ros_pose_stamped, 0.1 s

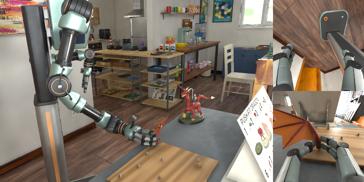R 312 -447 832, 62 -78 -11, -78 -62 5, 7, tips 0 -13 145, 12 11 147, -12 12 146. L 133 250 917, -23 -1 -97, -15 -99 5, 126, tips 0 75 145, 12 -74 147, -12 -74 147. Base. Camera -85 -1225 1323, 36 89 -29, 92 -38 -3
right_pose: {position: {x: 0.3118, y: -0.4471, z: 0.8321}, orientation: {x: 0.677, y: -0.308, z: 0.594, w: 0.306}}
right_gripper: {position: 0.0072}
right_thumb: {thumb_x: 0.0000, thumb_y: -0.0127, thumb_z: 0.1451}
right_index: {index_x: 0.0115, index_y: 0.0111, index_z: 0.1466}
right_middle: {middle_x: -0.0115, middle_y: 0.0119, middle_z: 0.1462}
left_pose: {position: {x: 0.1329, y: 0.2497, z: 0.9166}, orientation: {x: 0.990, y: -0.076, z: -0.115, w: 0.015}}
left_gripper: {position: 0.1261}
left_thumb: {thumb_x: 0.0000, thumb_y: 0.0751, thumb_z: 0.1455}
left_index: {index_x: 0.0115, index_y: -0.0740, index_z: 0.1466}
left_middle: {middle_x: -0.0115, middle_y: -0.0740, middle_z: 0.1466}
base: {forward: 0.0000, left: 0.0000, turn_left: 0.000}

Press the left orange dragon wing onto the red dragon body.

right_pose: {position: {x: 0.3115, y: -0.4460, z: 0.8298}, orientation: {x: 0.679, y: -0.309, z: 0.593, w: 0.304}}
right_gripper: {position: 0.0000}
right_thumb: {thumb_x: 0.0000, thumb_y: 0.0056, thumb_z: 0.1366}
right_index: {index_x: 0.0115, index_y: -0.0044, index_z: 0.1396}
right_middle: {middle_x: -0.0115, middle_y: -0.0045, middle_z: 0.1388}
left_pose: {position: {x: 0.1332, y: 0.2495, z: 0.9166}, orientation: {x: 0.990, y: -0.075, z: -0.116, w: 0.015}}
left_index: {index_x: 0.0115, index_y: -0.0741, index_z: 0.1465}
left_middle: {middle_x: -0.0115, middle_y: -0.0741, middle_z: 0.1465}
base: {forward: 0.0000, left: -0.0002, turn_left: 0.000}
